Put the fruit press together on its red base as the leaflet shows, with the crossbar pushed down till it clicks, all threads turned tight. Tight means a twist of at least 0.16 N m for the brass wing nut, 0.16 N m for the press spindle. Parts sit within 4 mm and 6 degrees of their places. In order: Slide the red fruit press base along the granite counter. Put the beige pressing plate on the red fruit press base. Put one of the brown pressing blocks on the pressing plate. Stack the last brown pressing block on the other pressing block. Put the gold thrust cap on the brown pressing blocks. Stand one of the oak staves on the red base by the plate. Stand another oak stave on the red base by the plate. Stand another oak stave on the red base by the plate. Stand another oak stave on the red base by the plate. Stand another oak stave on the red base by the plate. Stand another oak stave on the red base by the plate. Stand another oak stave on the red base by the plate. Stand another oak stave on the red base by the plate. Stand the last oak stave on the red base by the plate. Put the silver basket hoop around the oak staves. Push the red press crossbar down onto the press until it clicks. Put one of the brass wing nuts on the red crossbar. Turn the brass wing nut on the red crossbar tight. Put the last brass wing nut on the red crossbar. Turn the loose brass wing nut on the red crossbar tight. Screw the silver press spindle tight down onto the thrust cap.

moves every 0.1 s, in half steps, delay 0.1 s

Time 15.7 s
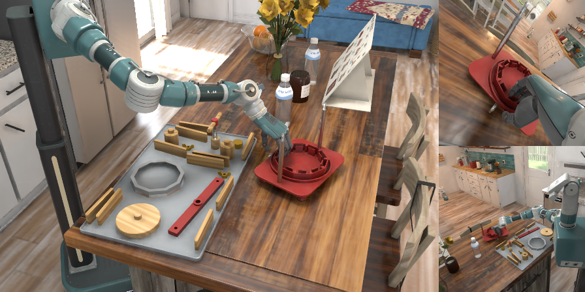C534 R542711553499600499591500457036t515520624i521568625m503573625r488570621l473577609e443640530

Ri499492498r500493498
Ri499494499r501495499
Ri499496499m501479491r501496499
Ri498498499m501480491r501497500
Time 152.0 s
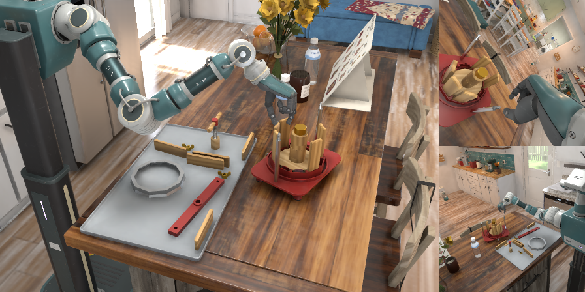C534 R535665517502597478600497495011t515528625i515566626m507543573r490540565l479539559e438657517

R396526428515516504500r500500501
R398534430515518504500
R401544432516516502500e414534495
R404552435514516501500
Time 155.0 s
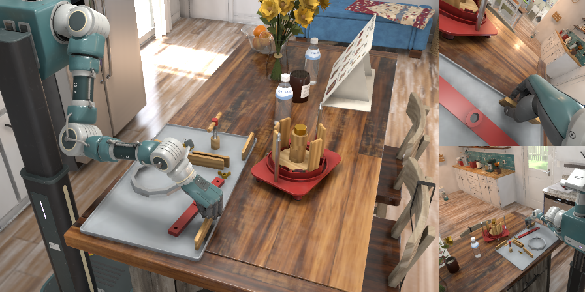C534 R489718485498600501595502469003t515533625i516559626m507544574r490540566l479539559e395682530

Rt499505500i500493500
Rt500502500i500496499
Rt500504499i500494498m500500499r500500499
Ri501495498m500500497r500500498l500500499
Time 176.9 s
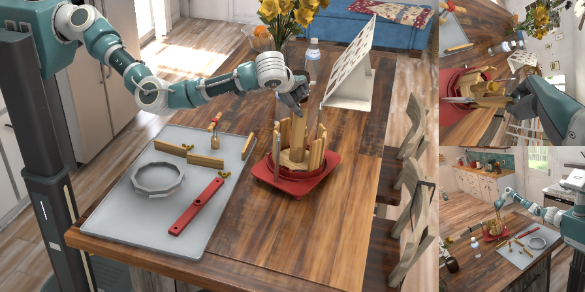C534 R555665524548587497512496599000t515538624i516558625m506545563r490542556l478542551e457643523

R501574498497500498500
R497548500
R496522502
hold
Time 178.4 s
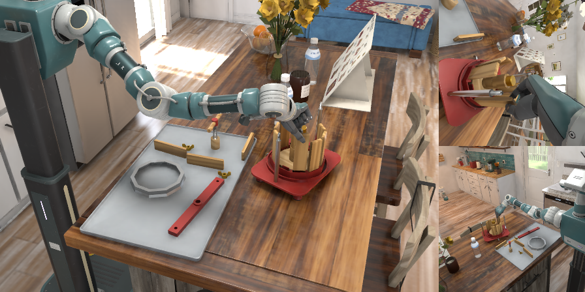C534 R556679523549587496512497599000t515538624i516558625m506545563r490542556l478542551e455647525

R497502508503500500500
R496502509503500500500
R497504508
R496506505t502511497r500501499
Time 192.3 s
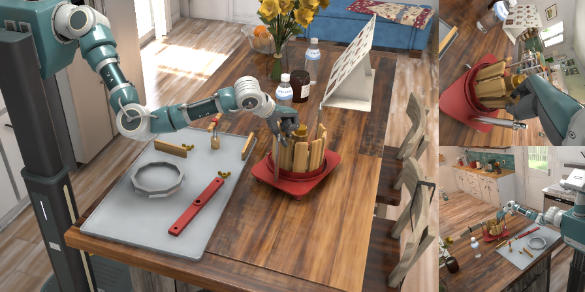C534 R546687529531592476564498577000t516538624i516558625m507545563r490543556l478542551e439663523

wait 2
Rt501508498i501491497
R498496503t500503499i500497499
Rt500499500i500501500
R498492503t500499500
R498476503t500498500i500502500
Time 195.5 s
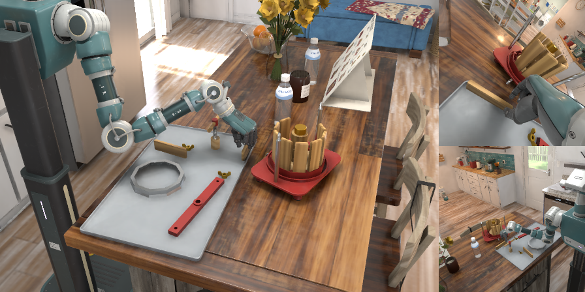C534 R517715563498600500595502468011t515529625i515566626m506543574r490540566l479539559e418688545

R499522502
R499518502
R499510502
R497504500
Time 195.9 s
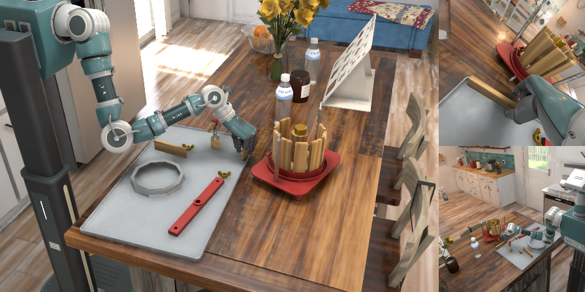C534 R517719563497600500595502468011t515529625i515566626m506543574r490540566l479539559e417689545

hold
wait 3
Rt500504500i500497500
Rt500506500i500495500
Ri500495500
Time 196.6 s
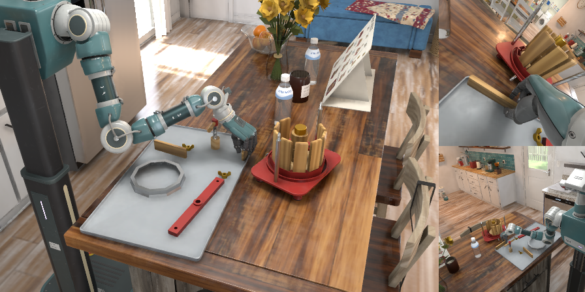C534 R517719563498600500595502468009t515530625i515565626m506543574r490540566l479539559e417689545

Rt500505500i501494500
Rt500505500i501494500
Rt500505500i501494500
Rt500502499i500498499
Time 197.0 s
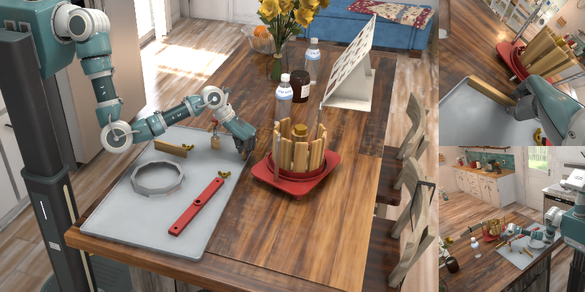C534 R517719563498600500595502468000t515536625i516559626m506543574r490540566l479539559e417689545

Rt500503498i500496498m500500499r500500499l500501499
R499496502m500500498r500500498l500501498
R499482502r500500497
R499466502m500500498
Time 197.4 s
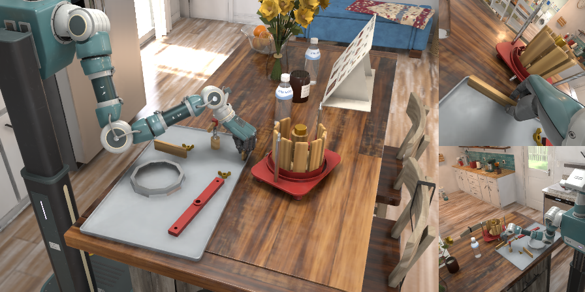C534 R517718563497600500595502468000t515536624i516558625m506543573r490540565l478540558e418689545

R498450503493500502500
R498440503484500505500
R500432507476500509500
R500428507470500510500
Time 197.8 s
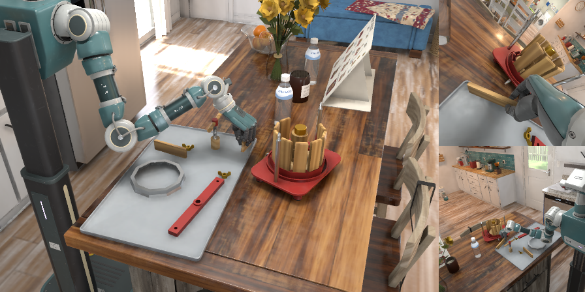C534 R517707563495600492595502468000t515536624i516557625m506543572r490540563l478540557e425686544

R500430507469500511500e570464488
R498436506472500511500
R499448504477500507500
R499458504482500507500
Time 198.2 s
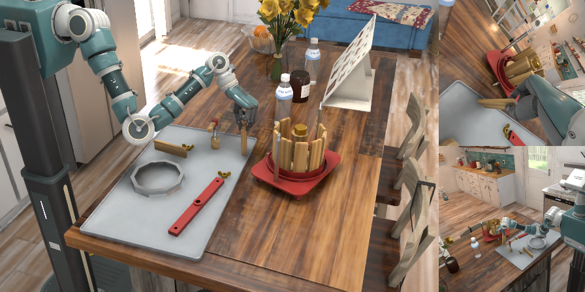C534 R517692564488595471595502468000t515536624i516557625m506543571r490540563l478540557e438679543

R498468503486500505500
R499476502490500503500
hold
R497496500499500502500
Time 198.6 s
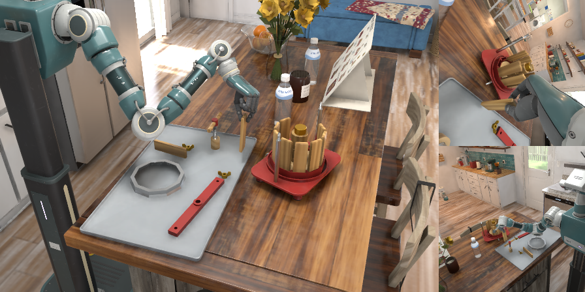C534 R517686564485591462595502467000t515536624i516557625m506543571r490540563l478540557e443676543

hold
hold
hold
hold
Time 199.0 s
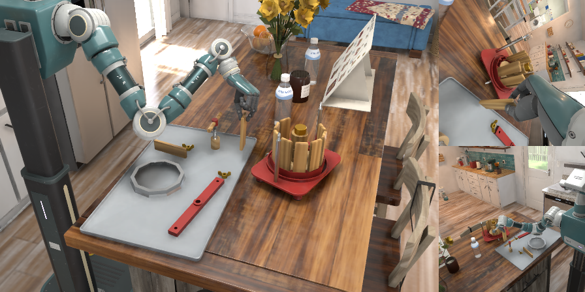C534 R517686564485591462594502467000t515536624i516557625m506543571r490540563l478540557e443676543

hold
hold
R497498498
hold
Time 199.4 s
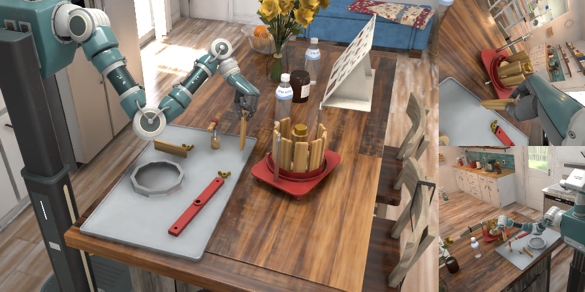C534 R517686564485591462594502467000t515536624i516557625m506543571r490540563l478540557e443676543

R497500500
hold
R497498500t501508498i501494498m500500498r500501499l501500499
R497494500t501512497i502490497m500500497r500500497l501501498
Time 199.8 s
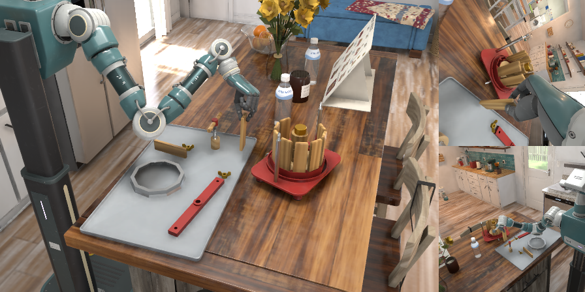C534 R517686564485591462595502467000t515536624i516557625m506543571r490540563l478540557e443676543

Ri502489497m500500497
R497496500i502489496m500500497r500500497l500500498
Rm500500497r500500497l500500498
Rt501511496m500500497l500500498
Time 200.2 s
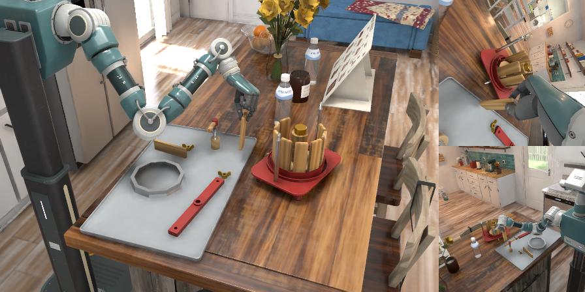C534 R517686564485591462595502467000t515537624i516557625m506544568r490541560l479540555e443676543

hold
R498486499m500500497r500501498l500501498
R498464499e516496512
R503444500500498500500e516520562
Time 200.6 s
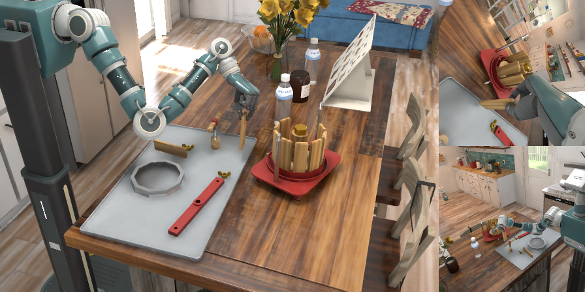C534 R517684564485591462595502467000t515537624i517557625m506544565r490541557l478541553e445676543

R508436499500494500500m500501499r499501499l500501499e515536602
R510436500498490499500e524524604
R517430498498484499500e535502587
R540416493498470499500e552472547
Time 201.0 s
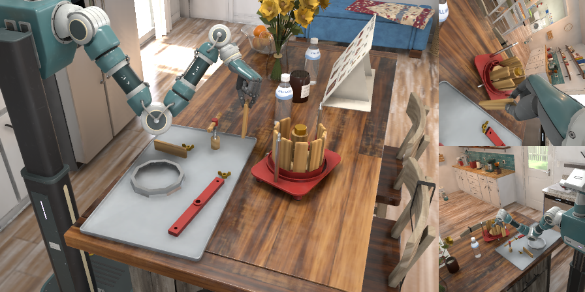C534 R519670564488592462596502473000t515537624i517557625m506545563r490542556l478542551e450680564

R564408488497456498500e564448508
R581418486498444496500e561440486
R588434487501438496500e549442475
R592454487501434496500e539446469
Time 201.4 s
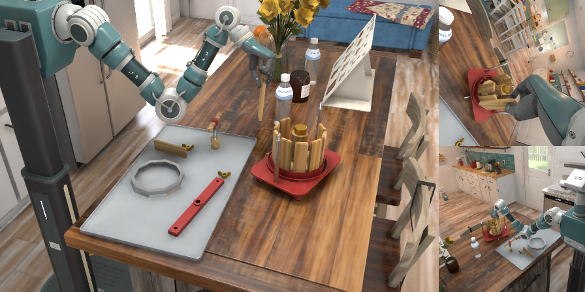C534 R536653562502592460600501508000t515537624i517557625m506545563r490542556l478542551e463668563

R595478487499434494500
R595510487502434494500
R590542488502436494500
R574576489501448496500
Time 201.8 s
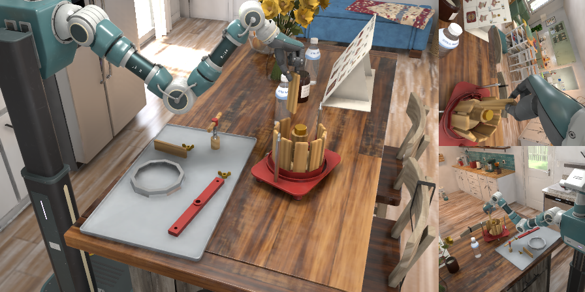C534 R558651560522592468584499555000t515537624i517557625m506545563r490542556l478542551e468659559

R554600491502462497500
R530608497502476497500
R510600500
R499576502501496498500
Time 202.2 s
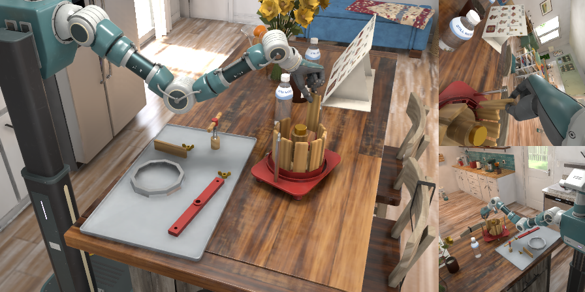C534 R569672559531592476567497574000t515537624i517557625m506545563r490542556l478542551e466663559

R496546502t502511496r500501499
R497520500
hold
hold
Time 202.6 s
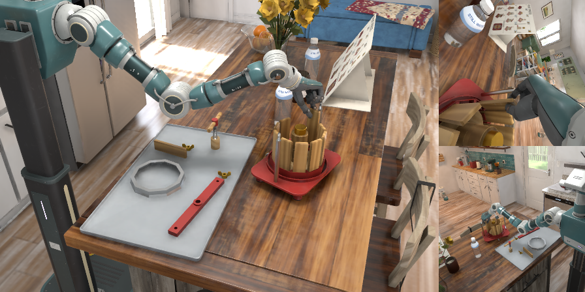C534 R569681559532592477567496574000t515537624i517557625m506545563r490543556l478542551e464665559

R496498499
hold
hold
R494498498
hold
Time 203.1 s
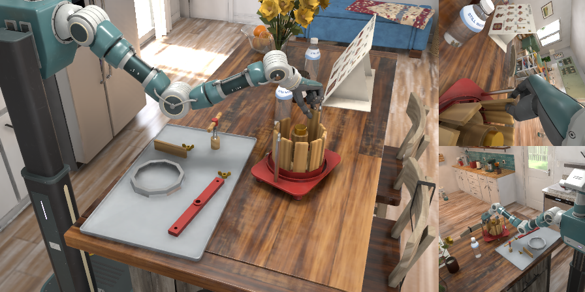C534 R569681559532592477567496574000t515537624i517557625m506545563r490543555l478542551e464665559

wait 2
R497500500
R497504500500502503500
R497508500
R497508500500500500500
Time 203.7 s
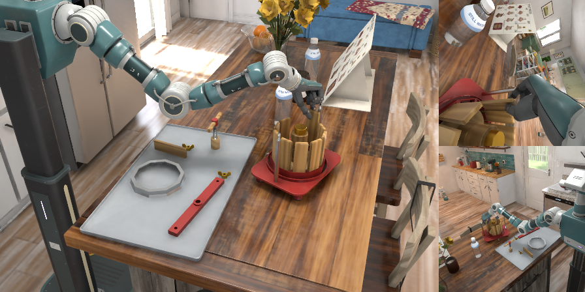C534 R568681559530592476567497574000t515537624i517557625m506545563r490543555l478542551e464665559

R497508500
R496508499
R496508499
R497508500
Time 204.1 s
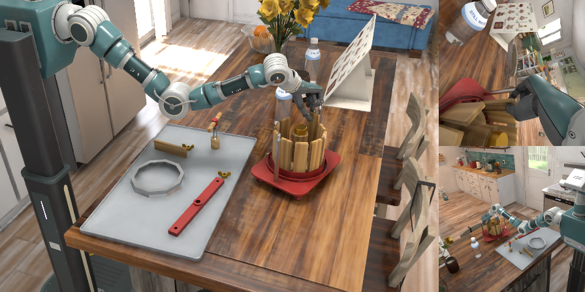C534 R568684559530592476567497574000t515537624i517557625m506545563r490543555l478542551e463666559

R497508500
R497510500
R496510499
R496508499
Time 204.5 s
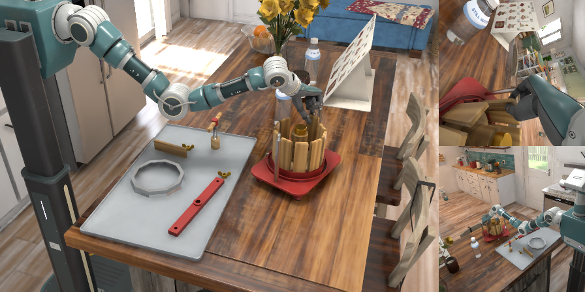C534 R569686559530592476567497574000t515537624i517557625m506545563r490543555l478542551e463667560

R496508499
R497508500
R497508500
R497508500
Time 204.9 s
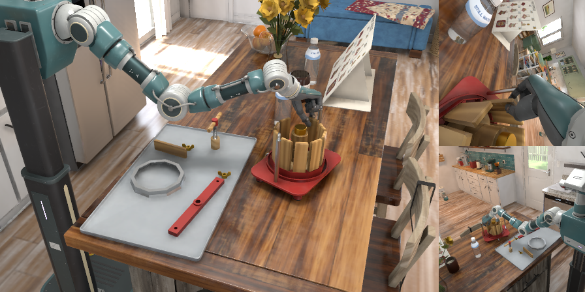C534 R569688559530592476567497574000t515537624i517557625m506545563r490543555l478542551e462667560

R496506499
hold
Rt503511497
hold
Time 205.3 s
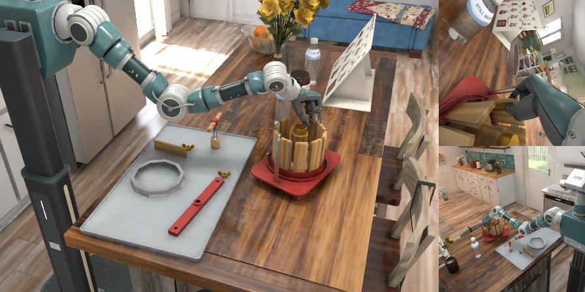C534 R568689559531592476567497574000t516537624i517557625m506545563r490543555l478542551e462668560

Rt503510497i501491497
Rt501505499i500496499
R497500500t499500500i500501500
R497498500t500499500i500501500
Rt500498500i500502500
R497482500t500498500i500502500
